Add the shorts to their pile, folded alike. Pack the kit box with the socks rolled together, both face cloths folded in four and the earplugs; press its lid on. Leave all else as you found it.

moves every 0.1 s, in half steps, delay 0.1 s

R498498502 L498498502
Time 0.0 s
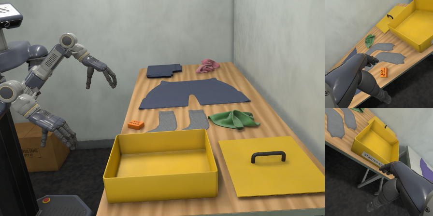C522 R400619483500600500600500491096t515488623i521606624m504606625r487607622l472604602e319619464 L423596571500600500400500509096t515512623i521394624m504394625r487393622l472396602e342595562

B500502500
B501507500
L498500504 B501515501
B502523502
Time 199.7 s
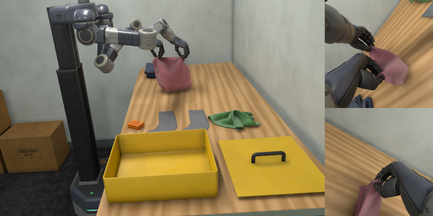C522 R522600713501598518600500493001t517544622i521560625m504558624r487555622l472557609e476557629 L484599715502598518401500514001t514458622i521441626m503444625r488448621l472446609e406597685

R502452496506494500500 L500456492504496498500
R502454494504494500500 L500456494504496498500e510462473
R500454494504494500500 L500458494504496500500e504450468
R500454496504494500500 L500458494504496500500e506454474
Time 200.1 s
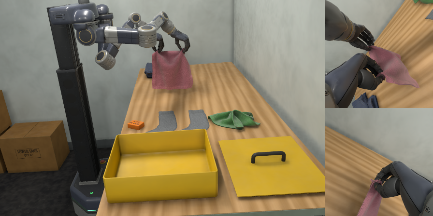C522 R523590712500598521600500498001t517543622i521560625m504558624r487555622l472557609e476553626 L485589713502598521401500511001t514458622i521441626m503444625r488448621l472446609e409589680

R500458498504496500500 L498460494504496500500
R500460498504496500500 L500462496504496500500
R500460500504496500500 L500464498504496500500
R500462500504496500500 L498466498e524490497
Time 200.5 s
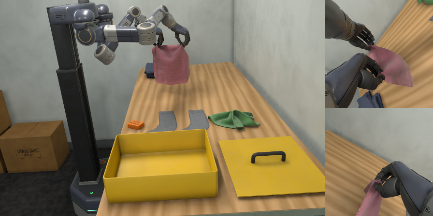C522 R523581711500597524600500502001t517543622i521560625m504558624r487555622l472557609e476550624 L485580712502597524400500508001t514458622i521441626m503444625r488448621l472446609e411581675

R500476500502496500500 L498478498502498500500e522500503
hold
R498498502
L496500502
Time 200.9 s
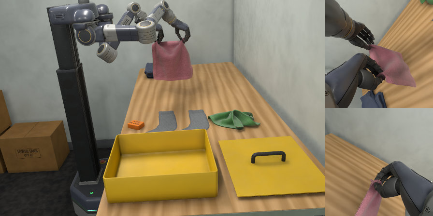C522 R524576711499597526600500504001t517543622i521560625m504558624r487555622l472557609e476548624 L485575712501597526400500507001t514458622i521441626m503444625r488448621l472446609e414580675

hold
hold
R498500502
L498500502
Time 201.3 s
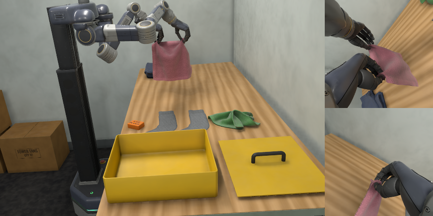C522 R524575711499597526600500504001t517543622i521560625m504558624r487555622l472557609e476548624 L485576712501597526400500507001t514458622i521441626m503444625r488448621l472446609e414580675

R496500502
R496500502
L496498502
hold
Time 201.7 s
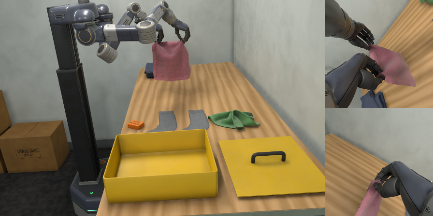C522 R524576711499597526600500504001t517543622i521560625m504558624r487555622l472557609e476548624 L485576712501597526400500507001t514458622i521441626m503444625r488448621l472446609e414580675

hold
hold
hold
hold
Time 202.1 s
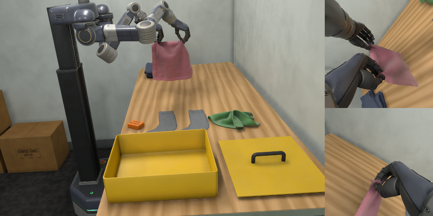C522 R524576711499597526600500504001t517543622i521560625m504558624r487555622l472557609e476548624 L485576712501597526400500507001t514458622i521441626m503444625r488448621l472446609e414580675

hold
hold
hold
hold
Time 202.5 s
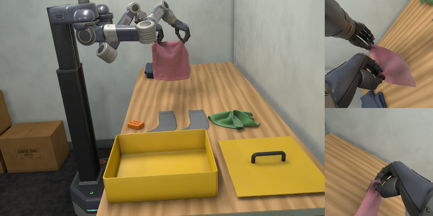C522 R524576711499597526600500504001t517543622i521560625m504558624r487555622l472557609e476548624 L485576712501597526400500507001t514458622i521441626m503444625r488448621l472446609e414580675

hold
hold
hold
hold
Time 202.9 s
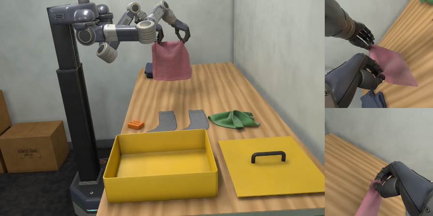C522 R524576711499597526600500504001t517543622i521560625m504558624r487555622l472557609e476548624 L485576712501597526400500507001t514458622i521441626m503444625r488448621l472446609e414580675

hold
hold
hold
hold
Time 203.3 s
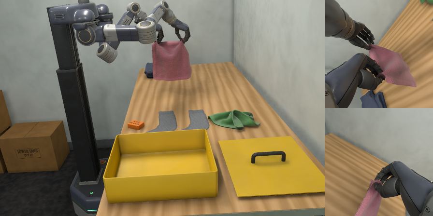C522 R524576711499597526600500504001t517543622i521560625m504558624r487555622l472557609e476548624 L485576712501597526400500507001t514458622i521441626m503444625r488448621l472446609e414580675

hold
hold
hold
hold
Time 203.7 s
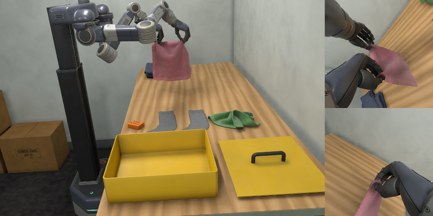C522 R524576711499597526600500504001t517543622i521560625m504558624r487555622l472557609e476548624 L485576712501597526400500507001t514458622i521441626m503444625r488448621l472446609e414580675

hold
hold
hold
R498500502 L498500502
R499504512 L499504512
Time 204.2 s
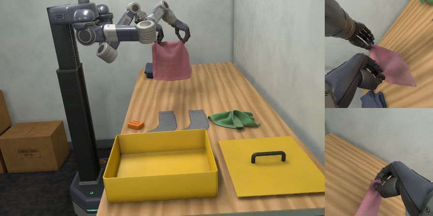C522 R524576711499597526600500504001t517543622i521560625m504558624r487555622l472557609e476548624 L485576712501597526400500507001t514458622i521441626m503444625r488448621l472446609e414580675

R497510524 L497510524
R498514532 L498514532e504500500
R498516536 L498516536e506498500
R498516536e504496532 L498516536
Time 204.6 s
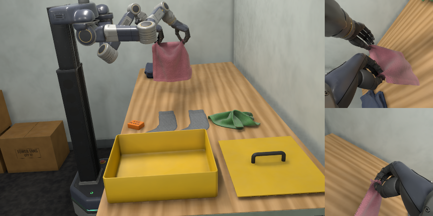C522 R524578716499597526600500504001t517543622i521560625m504558624r487555622l472557609e476549628 L485578716501597526400500507001t514458622i521441626m503444625r488448621l472446609e415580675

R498516536 L498516536
R500514534 L498516536
R498516532 L498516534e506492500
R498514532 L498516530500500498500e500486496
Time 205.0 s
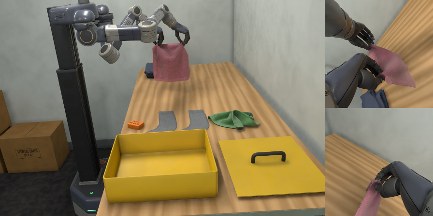C522 R524582723499597526600500504001t517543622i521560625m504558624r487555622l472557609e477549634 L485581724501597526400500507001t514458622i521441626m503444625r488448621l472446609e417581676

R498514526 L497516524e498492496
R499518510 L497518510498500500500
R498524494498500498500 L498522494
R497530482496500498500 L499528484498500500500
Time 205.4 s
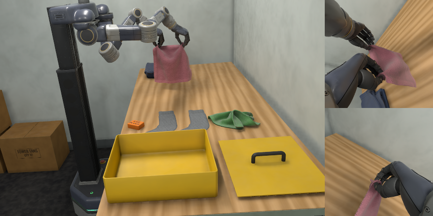C522 R524585729499597526600500504001t517543622i521560625m504558624r487555622l472557609e477550639 L485586729502597525400500507001t514458622i521441626m503444625r488448621l472446609e417579675

R497530480496500500500 L497530482496500500500
R497530480496500500500 L497530480496500500500
R497530480496500500500 L497530480496500500500e477534517
R497530480496500500500 L497532478496500500500e477536519
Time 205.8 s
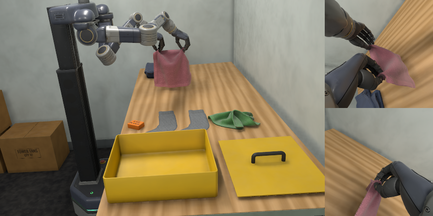C522 R524592725499597523600500504001t517543622i521560625m504558624r487555622l472557609e477554636 L485592725501597523400500507001t514458622i521441626m503444625r488448621l472446609e411584677

R499532478496500500500 L497532476496500500500e473528516
R498530474496500498500 L498530474496500500500
R496530470496500498500 L496530472496500500500
R496530468496500500500 L496530470496500500500
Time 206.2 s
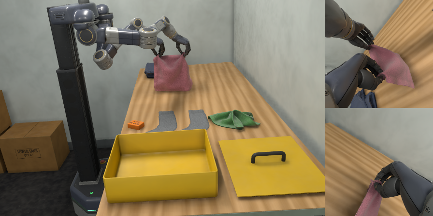C522 R524599719499598520600500504001t517543622i521560625m504558624r487555622l472557609e476557632 L485599720501598520400500507001t514458622i521441626m503444625r488448621l472446609e405590680

R498528468496500500500e497508478 L496530468496500500500
R498530468496500500500 L498530466496500500500
R496530468496500500500 L498530466496500500500
R496528464496500500500 L496528466496500498500
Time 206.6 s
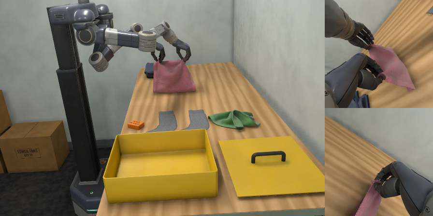C522 R524606712499599517600500504001t517543622i521560625m504558624r487555622l472557609e475560626 L485606713501599517400499507001t514458622i521441626m503444625r488448621l472446609e398594683

R496528464496500500500 L496528466496500500500
R498528466496500500500 L496528466496500500500
R498526466496500498500 L498526466496500500500
R498526466496500498500e490508471 L498526466496500500500
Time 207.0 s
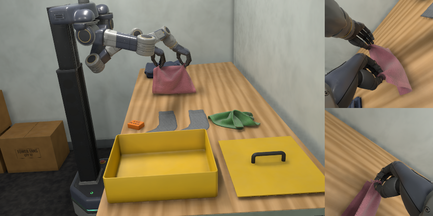C522 R523613704499599514600500504001t517543622i521560625m504558624r487555622l472557609e473564620 L485613705501599514400500507001t514458622i521441626m503444625r488448621l472446609e392596686

R498524466e493504476 L496526466
R498524466498500500500 L496524466498500500500
R496522468496500500500 L496522468496500500500
R496522468 L498522468
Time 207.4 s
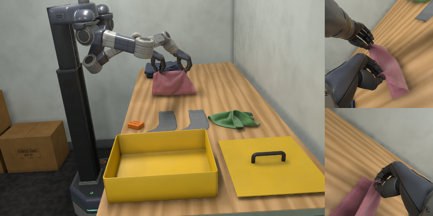C522 R524619696500599512600500504001t517543622i521560625m504558624r487555622l472557609e471566614 L485619697500599512400500507001t514458622i521441626m503444625r488448621l472446609e388597687

R498520468 L498520468
R498520470498500500500 L496518470498500500500
R496518472496500500500 L496518472496500500500
R496516472e491502482 L496518474
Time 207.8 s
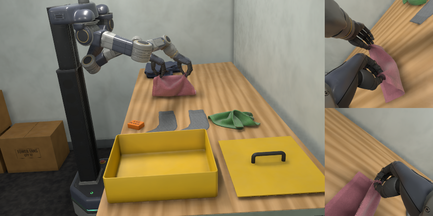C522 R523624689499599510600500504001t517543622i521560625m504558624r487555622l472557609e468569609 L485623690500599511400500507001t514458622i521441626m503444625r488448621l472446609e385597688

R499514476e491502482 L497514476
R499508486e495502490 L497508486
L498502496498500498500
hold
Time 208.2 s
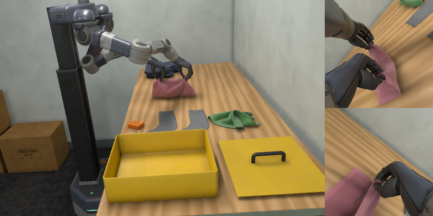C522 R523627684499600509600500504001t517543622i521560625m504558624r487555622l472557609e466569605 L484627685500600510400500507001t514458622i521441626m503444625r488448621l472446609e384597689

L498498502
hold
hold
R498510502496502498500 L498510506498500500500
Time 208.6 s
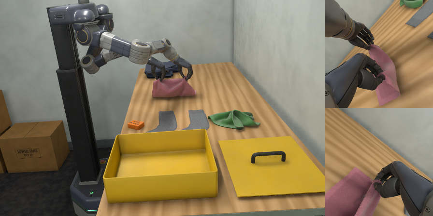C522 R523627684499600509600500504001t517543622i521560625m504558624r487555622l472557609e466569605 L484627684501600509400500507001t514458622i521441626m503444625r488448621l472446609e384598689

R498522504496506498500 L499522510496502500500
R500528506496506500500 L499528514496502500500
R498528508494506500500 L499526516496502500500
R499524512494506498500 L499524520496502500500
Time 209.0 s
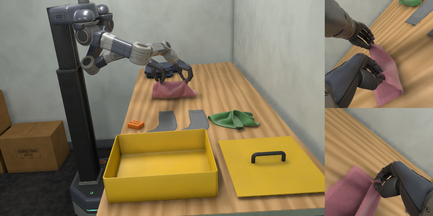C522 R524632685500600506600500500001t517543622i521560625m504558624r487555622l472557609e467571608 L485632686501600506400500508001t514458622i521441626m503444625r488448621l472446609e383600691

R499522516496506500500 L497522524494500500500
R499520524496504500500l500499500 L498520528494500500500
R500518532496504500500e512502541 L500518532496502500500
R502518534496504500500e513500545 L500518536496502500500
